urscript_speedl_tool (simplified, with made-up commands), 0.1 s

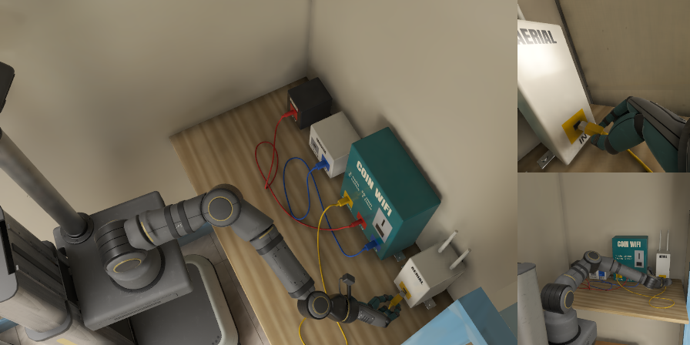R 278 1380 305, 68 50 54, 62 0 -78, 3, tips 13 29 104, 13 53 105, 6 37 55. Base. Camera 2254, -3 90 43, 100 4 0

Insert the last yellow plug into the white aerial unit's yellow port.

speedl(in_tool([0.014, -0.017, -0.021, -0.23, -0.58, 0.11]), a=5)
rq_move(255)
set_thumb([0.000, 0.000, 0.000])
set_index([0.000, 0.000, 0.000])
set_middle([0.000, 0.000, 0.000])
set_base([0.000, 0.000, 0.00])
